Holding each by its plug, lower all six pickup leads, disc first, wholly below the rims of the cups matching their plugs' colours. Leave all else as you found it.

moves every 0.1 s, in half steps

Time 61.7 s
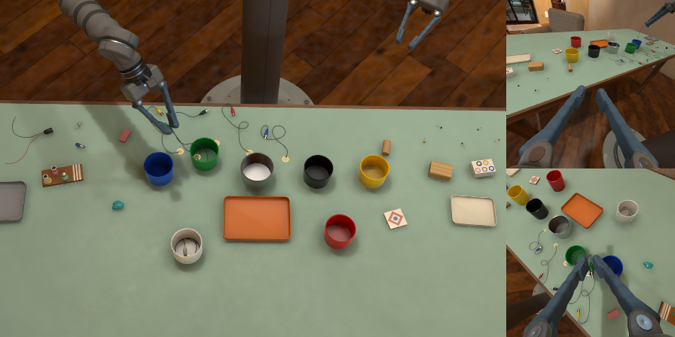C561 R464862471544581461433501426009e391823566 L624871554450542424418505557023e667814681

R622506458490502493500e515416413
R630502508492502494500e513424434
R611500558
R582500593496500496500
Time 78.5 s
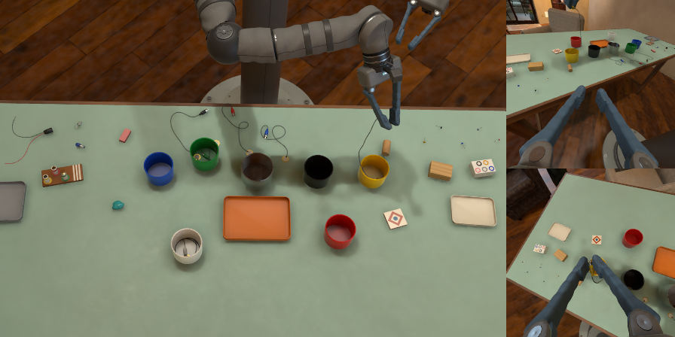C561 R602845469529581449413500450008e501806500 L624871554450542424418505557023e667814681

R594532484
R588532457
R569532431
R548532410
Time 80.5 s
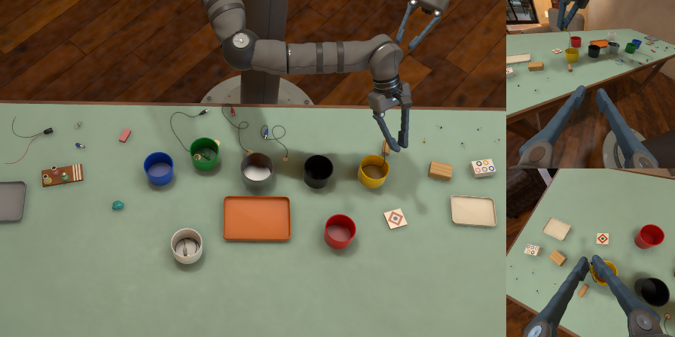C561 R611864463529581449413500450008e509816504 L624871554450542424418505557023e667814681

R506526427
R479530435
R461532460500500500500
R454536485504500502500
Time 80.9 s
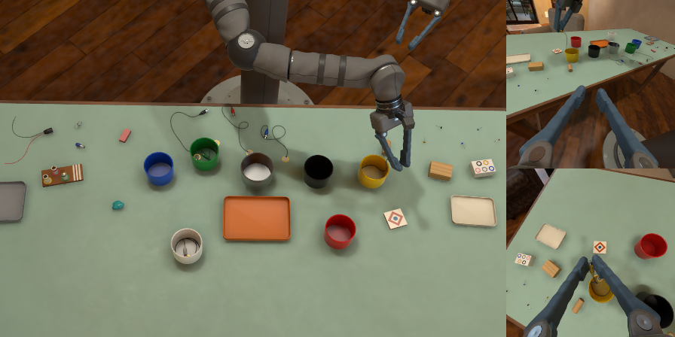C561 R610869452529581449413500450008e510818504 L624871554450542424418505557023e667814681

R457544510508500503500
R464552523511500506500
R476562533514500509500
R483566537517500509500
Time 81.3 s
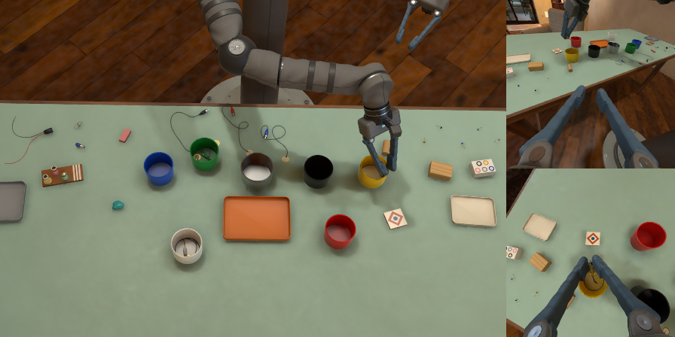C561 R603878454526585454413500450008e505822503 L624871554450542424418505557023e667814681

R487566539517500509500
R489562535517500509500
R493554525512500508500
R495546518510500507500
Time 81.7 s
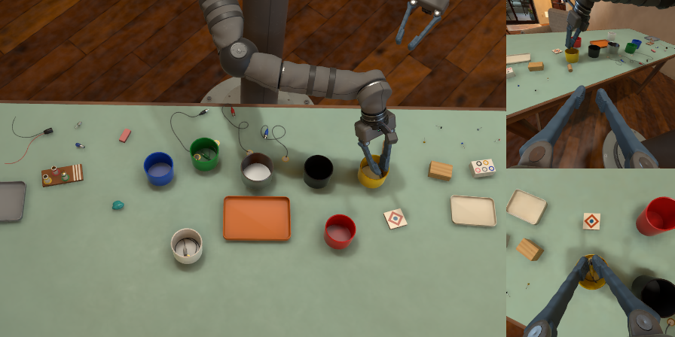C561 R601889460522590462413500450008e506826505 L624871554450542424418505557023e667814681

R497536511
R498522507
R500512503
hold
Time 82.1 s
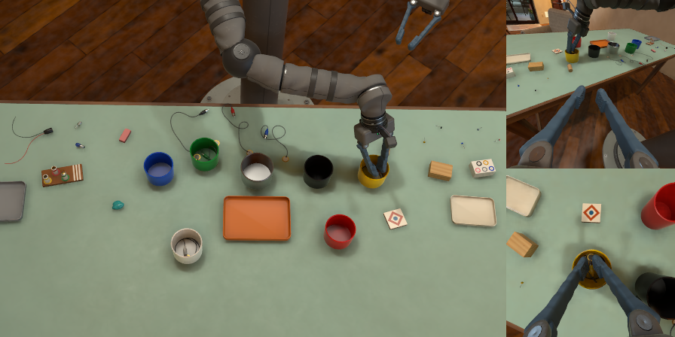C561 R601893462520591464413500450008e507828506 L624871554450542424418505557023e667814681

R500502500
hold
hold
R500500500500500500515
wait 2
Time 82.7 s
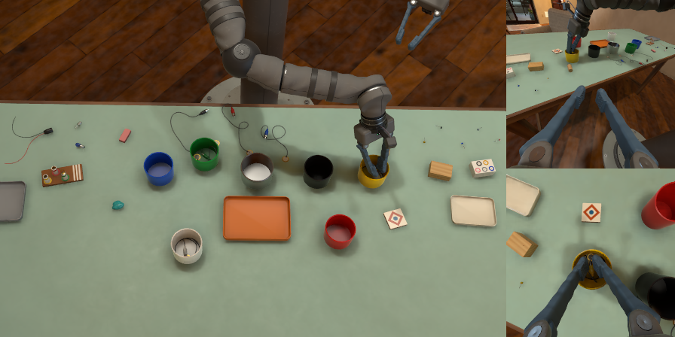C561 R601894462520591464413500450015e507828506 L624871554450542424418505557023e667814681

hold
hold
hold
hold
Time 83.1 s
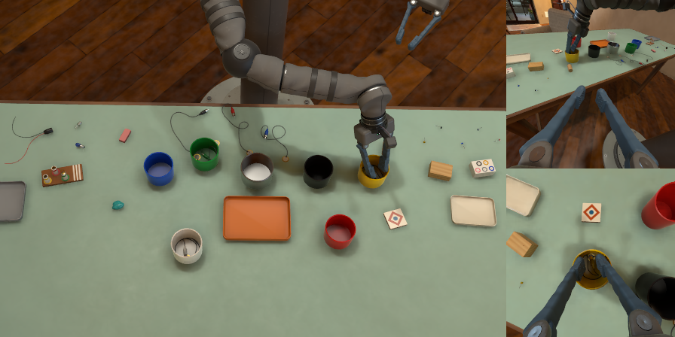C561 R601894462520591464413500450023e507828506 L624871554450542424418505557023e667814681

hold
hold
R497480503
R495456507
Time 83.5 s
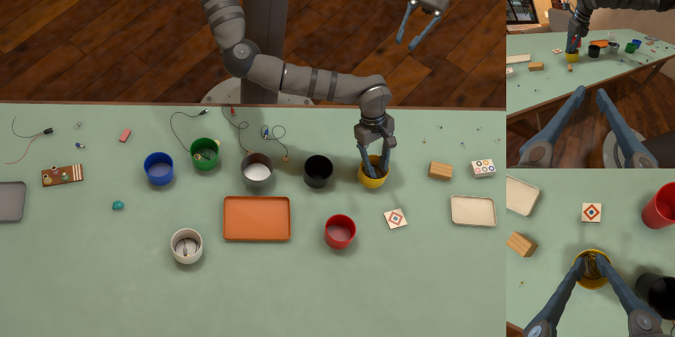C561 R601893462520591465413500450023e507828506 L624871554450542424418505557023e667814681

R491424511499506499500e484458482
R484408518499512499500
R455416533497522497500
R423440549496532498500
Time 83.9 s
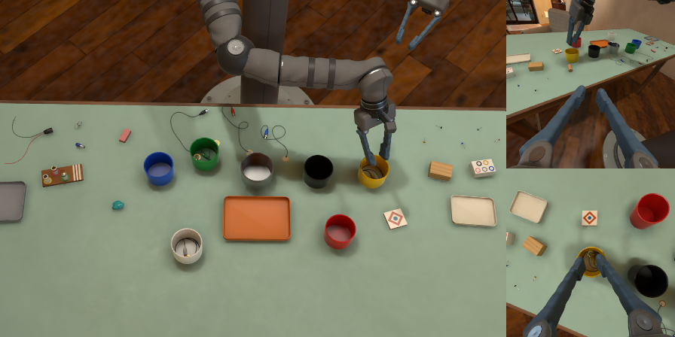C561 R598879465519591462410500456023e503821502 L624871554450542424418505557023e667814681

R397468562493540498500
R385488567493542498500
R378502568493542498500
R377508567494542500500
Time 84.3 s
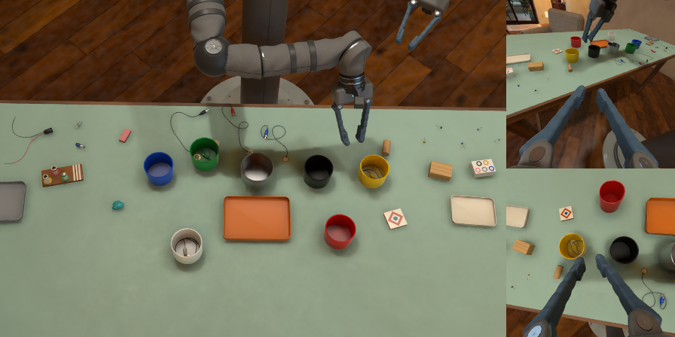C561 R579875477512588454403501478023e489817499 L624871554450542424418505557023e667815681

R377512567493544501500
R378512568494544503500
R378514568493544504500
R377516567493544504500
